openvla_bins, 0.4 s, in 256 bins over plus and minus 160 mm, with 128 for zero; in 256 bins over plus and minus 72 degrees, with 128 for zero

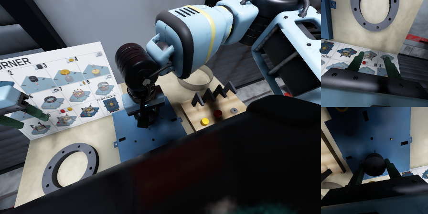R -47 32 391, 0 53 85, -94 29 -18, 57. L -414 44 343, -1 53 85, -93 31 -20, 60. Base. Head -22 58. Camera 448, 0 -53 -85

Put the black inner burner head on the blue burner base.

128 138 130 128 128 128 110 128 128 128 128 128 128 139 128 128 128 128 128
